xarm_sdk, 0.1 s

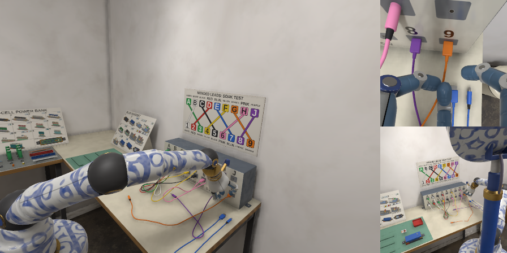R 679 -274 89, 57 6 -82, -32 -90 -29, 18, tips 0 -13 134, 30 17 142, 4 -1 127. Base. Camera 30 -677 561, 70 67 -24, 70 -71 6
arm.set_servo_cartesian([679.0, -273.7, 88.5, -160.6, -29.9, -29.7])
arm.set_gripper_position(108)
arm.move_thumb(0.0, -12.7, 134.2)
arm.move_index(30.1, 17.0, 141.7)
arm.move_middle(3.7, -1.2, 126.8)
base.move(0.0, 0.0, 0.0)

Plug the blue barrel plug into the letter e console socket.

arm.set_servo_cartesian([651.7, -275.9, 118.7, -162.0, -28.9, -22.4])
arm.set_gripper_position(90)
arm.move_thumb(0.0, -5.9, 133.2)
arm.move_index(30.2, 17.3, 136.9)
arm.move_middle(-3.7, 2.4, 133.0)
